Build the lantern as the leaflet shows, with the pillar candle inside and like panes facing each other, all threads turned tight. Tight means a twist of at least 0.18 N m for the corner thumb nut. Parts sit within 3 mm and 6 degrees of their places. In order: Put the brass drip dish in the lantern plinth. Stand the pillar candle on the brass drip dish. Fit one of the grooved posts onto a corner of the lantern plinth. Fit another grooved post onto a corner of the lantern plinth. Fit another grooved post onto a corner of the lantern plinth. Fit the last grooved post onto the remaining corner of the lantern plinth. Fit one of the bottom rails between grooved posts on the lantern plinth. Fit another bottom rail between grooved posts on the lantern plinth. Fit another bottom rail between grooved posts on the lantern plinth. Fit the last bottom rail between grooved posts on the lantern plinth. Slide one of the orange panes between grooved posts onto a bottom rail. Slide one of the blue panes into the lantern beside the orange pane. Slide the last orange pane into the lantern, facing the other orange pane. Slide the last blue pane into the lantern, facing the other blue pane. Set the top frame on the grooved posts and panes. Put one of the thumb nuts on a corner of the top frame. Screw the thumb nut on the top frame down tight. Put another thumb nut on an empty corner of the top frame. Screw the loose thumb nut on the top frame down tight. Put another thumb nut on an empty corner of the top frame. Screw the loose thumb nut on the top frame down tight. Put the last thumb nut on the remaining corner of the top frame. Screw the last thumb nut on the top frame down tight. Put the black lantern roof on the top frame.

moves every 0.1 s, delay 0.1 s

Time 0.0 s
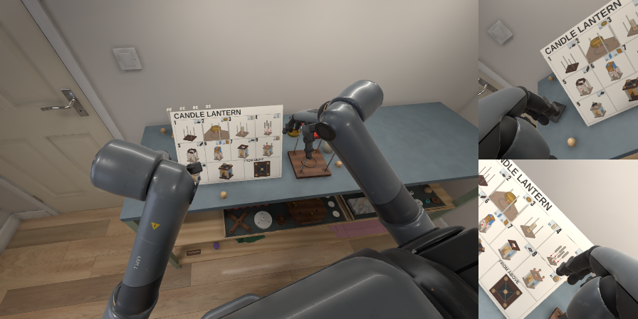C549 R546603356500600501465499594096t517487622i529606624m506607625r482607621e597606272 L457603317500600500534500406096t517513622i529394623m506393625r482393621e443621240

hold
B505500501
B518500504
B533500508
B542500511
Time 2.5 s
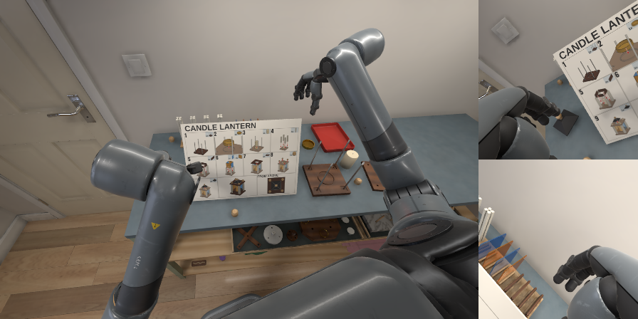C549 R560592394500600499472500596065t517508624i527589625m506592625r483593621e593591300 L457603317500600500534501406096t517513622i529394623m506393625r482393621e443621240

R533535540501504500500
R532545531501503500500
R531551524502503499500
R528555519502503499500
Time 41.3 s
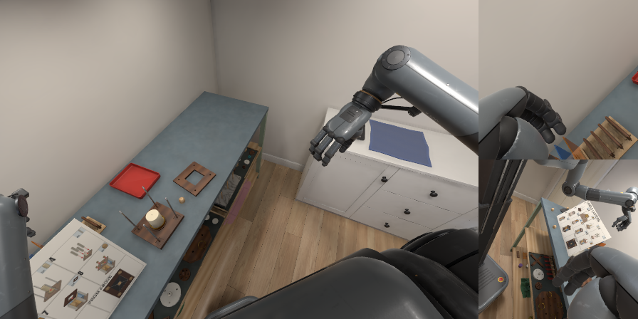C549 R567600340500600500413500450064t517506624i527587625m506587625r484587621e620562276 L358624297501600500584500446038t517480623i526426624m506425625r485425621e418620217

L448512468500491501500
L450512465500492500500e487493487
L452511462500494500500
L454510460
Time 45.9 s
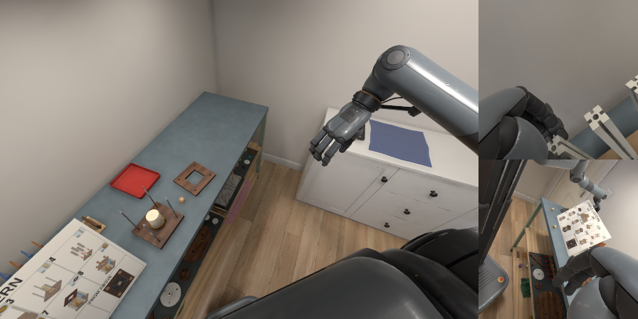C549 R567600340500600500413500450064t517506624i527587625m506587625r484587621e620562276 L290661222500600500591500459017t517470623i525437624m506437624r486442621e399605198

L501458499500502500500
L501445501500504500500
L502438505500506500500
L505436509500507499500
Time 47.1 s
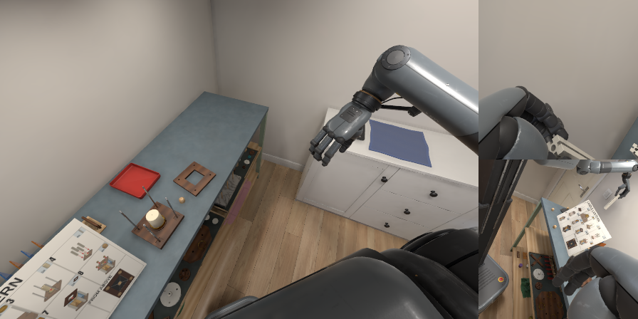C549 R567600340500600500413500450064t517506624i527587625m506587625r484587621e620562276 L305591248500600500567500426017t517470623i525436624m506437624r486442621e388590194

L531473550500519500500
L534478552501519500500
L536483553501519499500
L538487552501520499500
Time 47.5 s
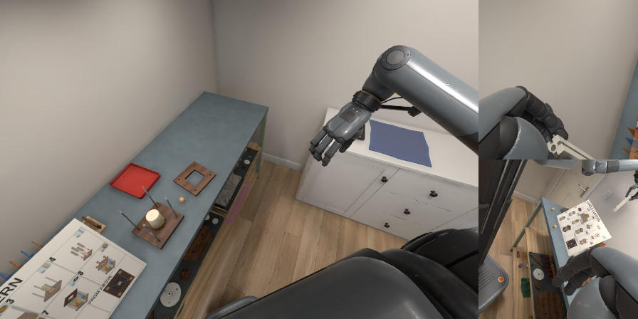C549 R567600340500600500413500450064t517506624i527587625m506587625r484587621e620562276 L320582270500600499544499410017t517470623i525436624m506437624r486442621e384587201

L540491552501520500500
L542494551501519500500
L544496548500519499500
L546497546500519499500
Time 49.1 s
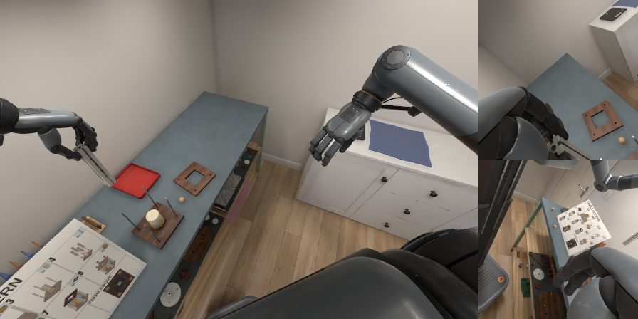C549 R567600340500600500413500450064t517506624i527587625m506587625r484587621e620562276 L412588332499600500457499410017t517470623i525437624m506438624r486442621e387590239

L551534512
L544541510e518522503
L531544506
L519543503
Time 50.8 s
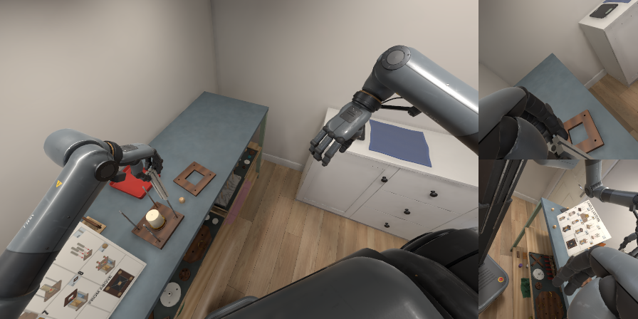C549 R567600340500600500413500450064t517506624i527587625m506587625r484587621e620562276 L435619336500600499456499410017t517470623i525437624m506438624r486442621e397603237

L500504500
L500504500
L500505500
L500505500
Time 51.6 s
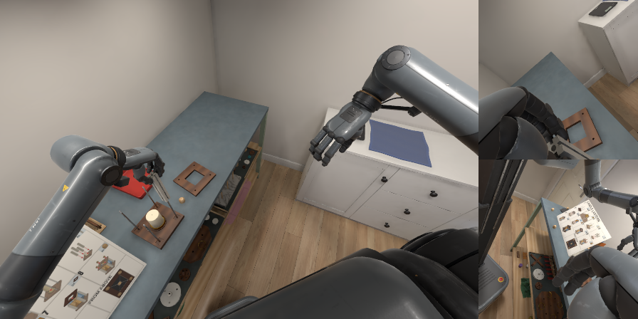C549 R567600340500600500413500450064t517506624i527587625m506587625r484587621e620562276 L435623337500600500456500410017t517470623i525437624m506438624r486442621e397604235

hold
hold
L501508499500502500500
L501517499500504500500
L501523499500504500500
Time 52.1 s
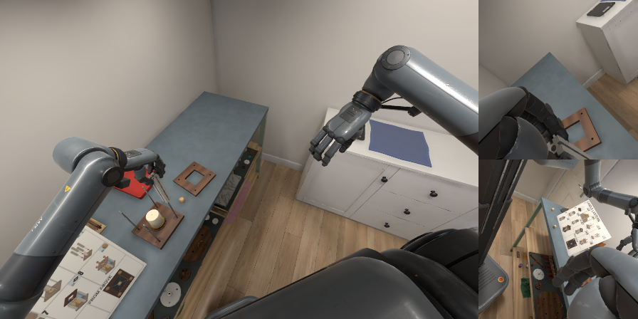C549 R567600340500600500413500450064t517506624i527587625m506587625r484587621e620562276 L435625336500600499454499411017t517470623i525437624m506438624r486442621e397604235

L500526500500503500500
L500530500
L501533500
L500533500
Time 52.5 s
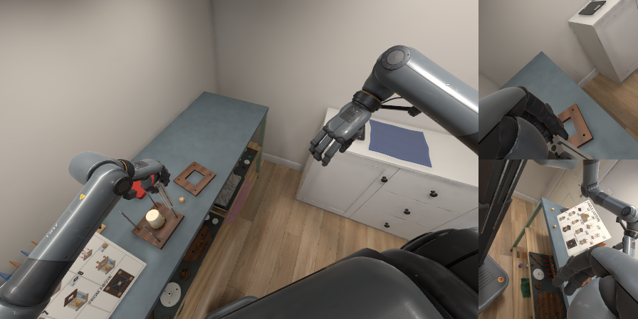C549 R567600340500600500413500450064t517506624i527587625m506587625r484587621e620562276 L435640336500600499451499413017t517470623i525437624m506438624r486442621e400607232

L500534499
L500534499
L501534499
L501531499
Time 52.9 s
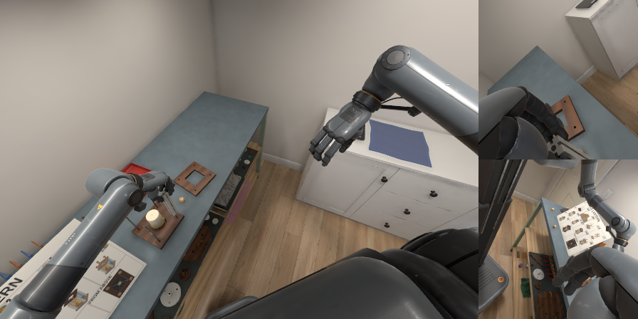C549 R567600340500600500413500450064t517506624i527587625m506587625r484587621e620562276 L435655336500600499451499413017t517470623i525437624m506438624r486442621e403610230

L501526499
L501518499
L501510500
L501505499
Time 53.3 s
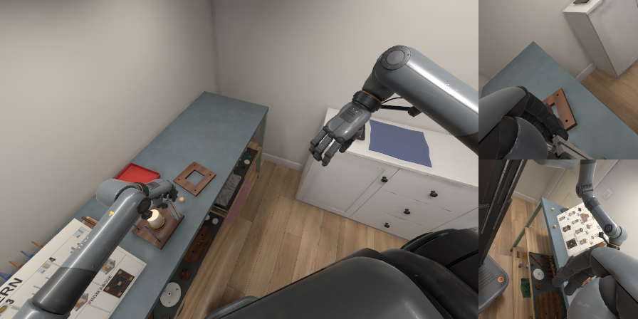C549 R567600340500600500413500450064t517506624i527587625m506587625r484587621e620562276 L435663336500600499451499413017t517470623i525437624m506438624r486442621e404611229

hold
L501501499
hold
L500500500 B500500500
hold
hold
hold
L500500500
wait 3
Lt503486496i499508498
Lt501493498i500504499m500503498
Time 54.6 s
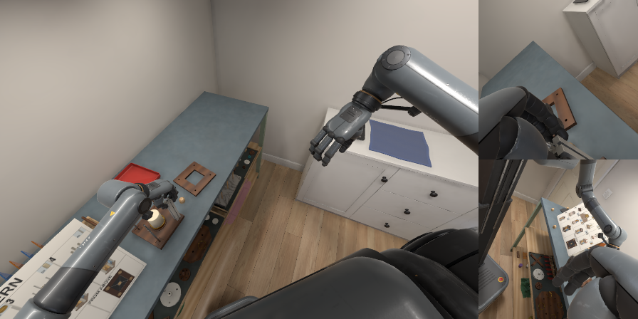C549 R567600340500600500413500450064t517506624i527587625m506587625r484587621e620562276 L435663336500600500451499413017t517470623i525437624m506438624r486442621e405611229

Lt499500500i500500499m500499500
Lt500501500i500499500r500499500
Lt500502500i500498500m500498500r500498500
Lt500502500i500498500m500498500r500497500
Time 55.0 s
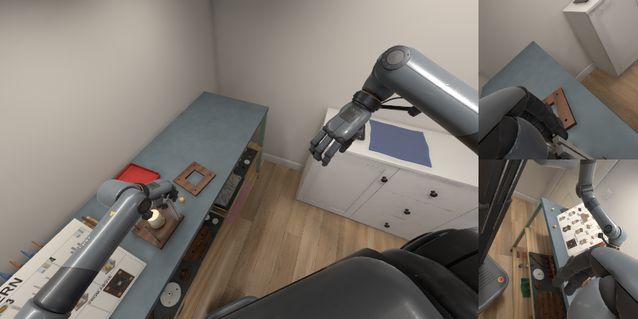C549 R567600340500600500413500450064t517506624i527587625m506587625r484587621e620562276 L435663336500600499451499413020t517472623i525435624m506436624r486442621e405611229

Lt500503500i500497500m500497500r500496500
Lt500508500i501491500m500490500r499490500
Lr499490500
Lr499489500
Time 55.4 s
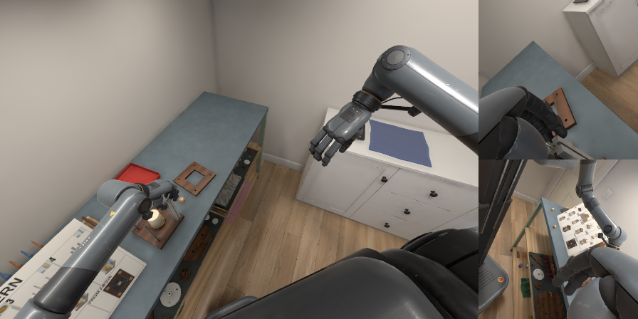C549 R567600340500600500413500450064t517506624i527587625m506587625r484587621e620562276 L435663336500600499451499413035t517479623i526428624m506428624r486432621e405611229

Lr499492500
hold
hold
hold
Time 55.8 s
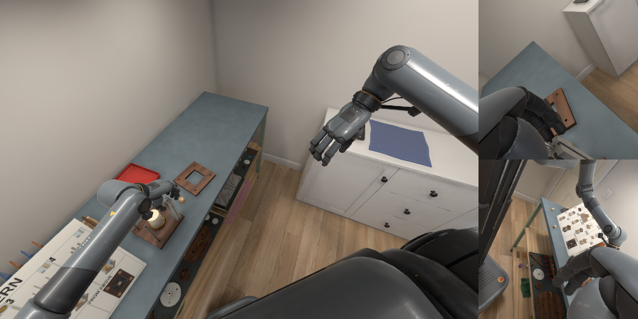C549 R567600340500600500413500450064t517506624i527587625m506587625r484587621e620562276 L435663336500600500451499413039t516481623i526426624m506425624r485424621e405611229

hold
L500493499
L500482499
L498471499500498500500
L496462498500495500500
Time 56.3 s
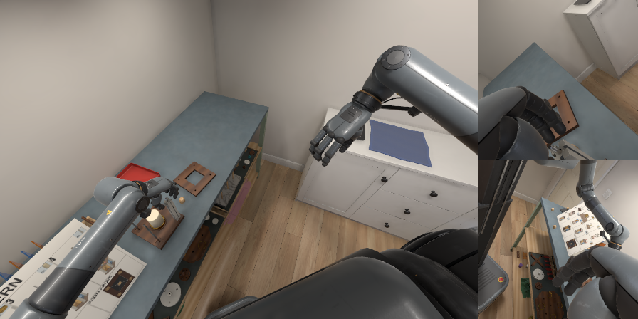C549 R567600340500600500413500450064t517506624i527587625m506587625r484587621e620562276 L435656336500600500452500412039t517481623i526426624m506425624r485424621e403610229

L483460493500489500500
L465462487500483500500
L455466480500481499500
L450468475500481500500
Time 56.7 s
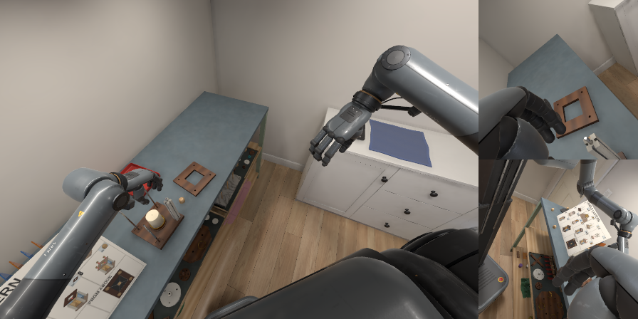C549 R566600340500600500413500450064t517506624i527587625m506587625r484587621e620562276 L422639331500600500473500404039t517481623i526426624m506425624r485424621e398607221

L449471472499482500500
L449475470499484500500
L449479468500484500500
L449482466500484500500
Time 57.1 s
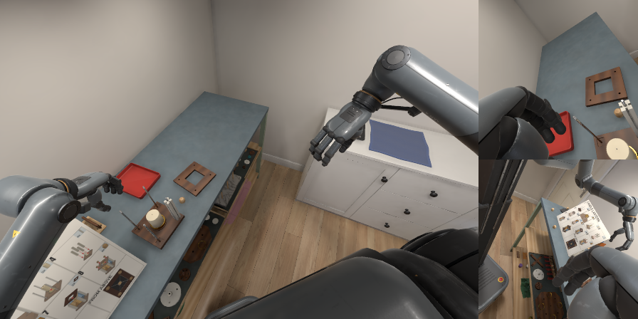C549 R567600340500600500413500450064t517506624i527587625m506587625r484587621e620562276 L400627318500600500499500400039t517481623i526426624m506425624r485424621e394603207

L448485464499485500500
L448489463499485500500e503493470
L448493462499485500500e507496471
L449496460499485501500
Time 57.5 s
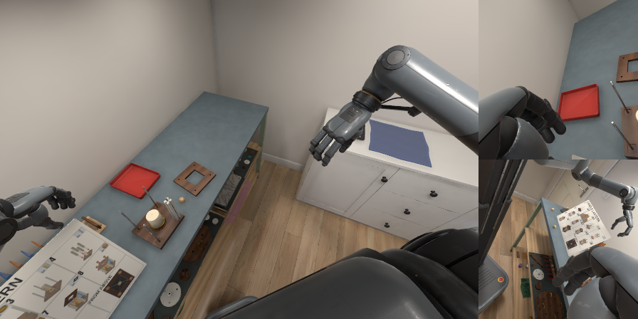C549 R567600340500600500413500450064t517506624i527587625m506587625r484587621e620562276 L380622304501600501519500402039t517481623i526426624m506425624r485424621e394600196

L449499460499485501500
L450503459499486500500
L451506459499486500500
L451509459500485500500
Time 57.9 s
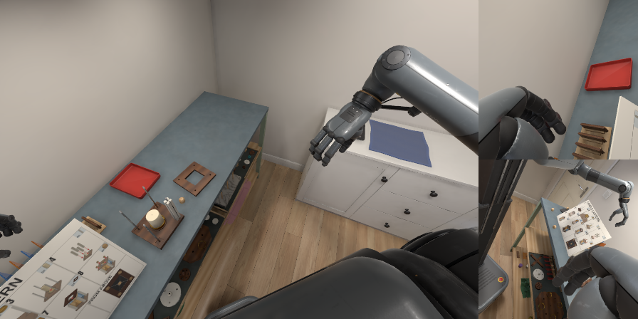C549 R567600340500600500413500450064t517506624i527587625m506587625r484587621e620562276 L358622287500600500540500408039t517481623i526426624m506425624r485424621e398598185

L452512459500486500500
L453515459499486501500
L453517459499486501500
L454519460500486500500
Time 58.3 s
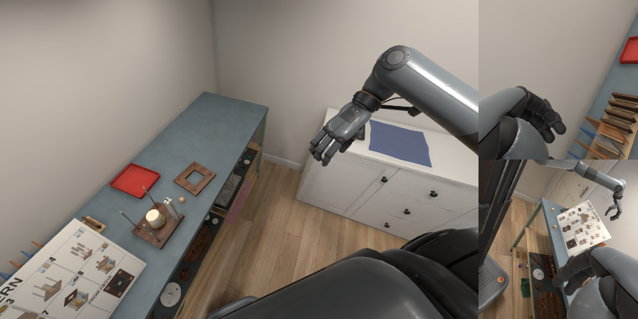C549 R567600340500600500413500450064t517506624i527587625m506587625r484587621e620562276 L336627269500600500559500419039t517481623i526426624m506425624r485424621e402598179

L456521461500486500500
L456524461499486501500
L456527462499486501500
L457529464500486500500
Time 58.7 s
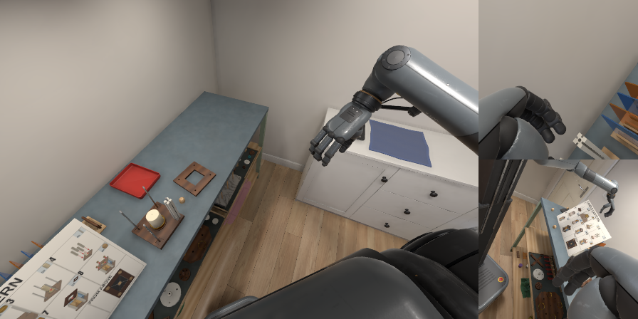C549 R567600340500600500413500450064t517506624i527587625m506587625r484587621e620562276 L313638249501600500576500435039t517481623i526426624m506425624r485424621e403599179

L462528468500485501500
L467527473499485501500
L476521480499487501500
L485513489499490501500
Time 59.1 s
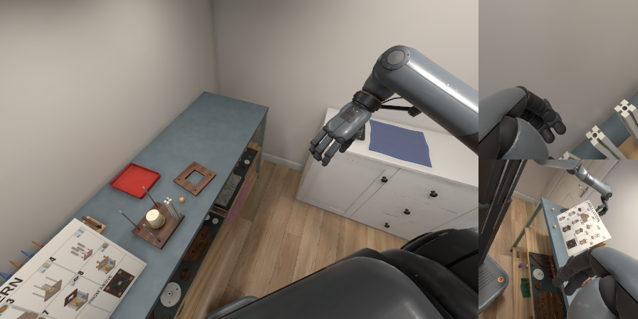C549 R567600340500600500413500450064t517506624i527587625m506587625r484587621e620562276 L300649238501600500587499452039t517481623i526426624m506425624r485424621e401600184

L493507495500493501500
L498503499
hold
hold
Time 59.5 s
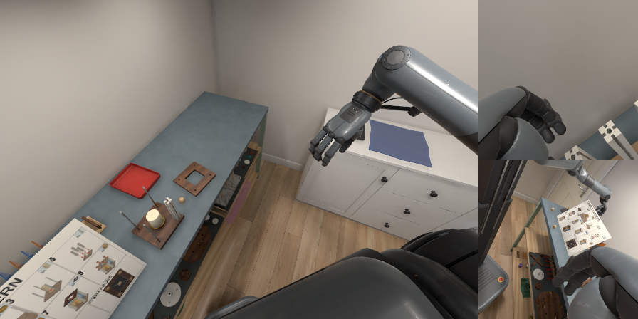C549 R567600340500600500413500450064t517506624i527587625m506587625r484587621e620562276 L296651236500600500591500459039t517481623i526426624m506425624r485424621e400601187

L500501500
L499508500
L499515501
L500519501
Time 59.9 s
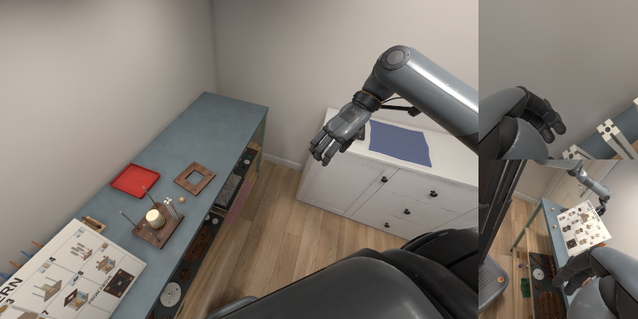C549 R567600340500600500413500450064t517506624i527587625m506587625r484587621e620562276 L296654236500600500591500459039t517481623i526426624m506425624r485424621e400601187

L500520500499499500500
L500517500
L500513501
hold
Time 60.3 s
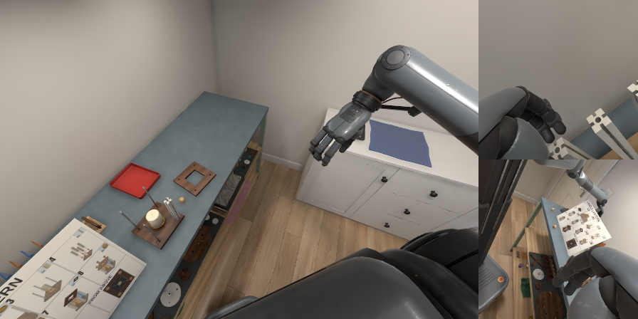C549 R567600340500600500413500450064t517506624i527587625m506587625r484587621e620562276 L296662236500600500592500460039t517481623i526426624m506425624r485424621e400603191

L500502500
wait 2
Lt500498501i500501501m500502501r500503500
Lt500492500i499507500m500508500r501509500
Lt500488500i499511500m500511500r501512500
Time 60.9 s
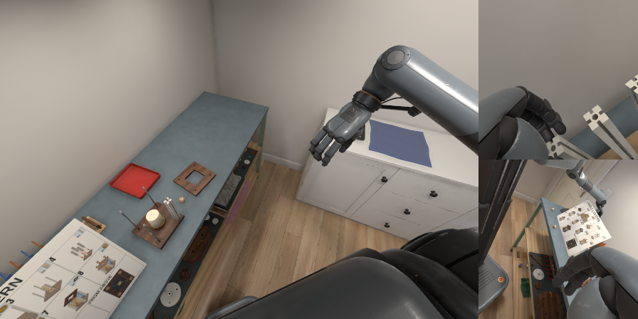C549 R567600340500600500413500450064t517506624i527587625m506587625r484587621e620562276 L296663236500600500592500460038t517480624i526426625m506426625r485426621e400603191

Lt500488500i499512500m500512500r501512500
Lt500498500i500501500m500501500r500505500
Lt501494498i500502499m500501499r500503500
Lt502487496i500505498m500502498
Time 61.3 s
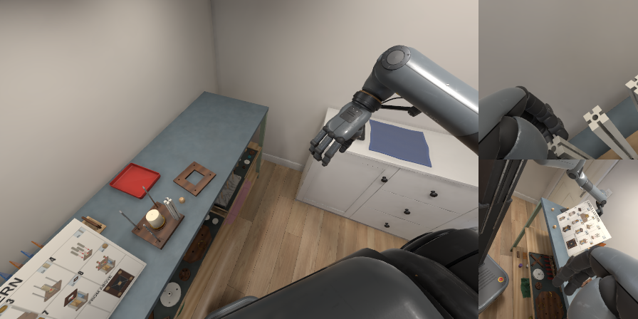C549 R567600340500600500413500450064t517506624i527587625m506587625r484587621e620562276 L296662236500600500592500460021t517471623i525434625m506434625r486438621e400603191

Lt502484495i499509497m500504498
hold
Lt501486496i499510497m500506498r500502500
hold
